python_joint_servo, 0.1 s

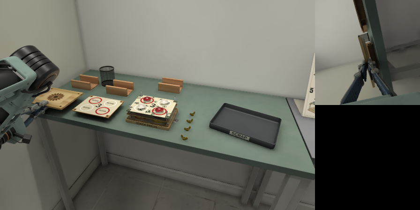R joints -6 87 42 114 1 -112 -131, 543 306 36, 99 12 2, 2 0 -100, 7. Torso joints 303. Base. Camera 66 -422 478, 79 35 -51, 42 -91 1
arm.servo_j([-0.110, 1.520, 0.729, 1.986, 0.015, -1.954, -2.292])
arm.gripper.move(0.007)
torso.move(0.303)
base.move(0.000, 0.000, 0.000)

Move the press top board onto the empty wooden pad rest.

arm.servo_j([-0.120, 1.533, 0.721, 1.968, 0.010, -1.950, -2.286])
arm.gripper.move(0.000)
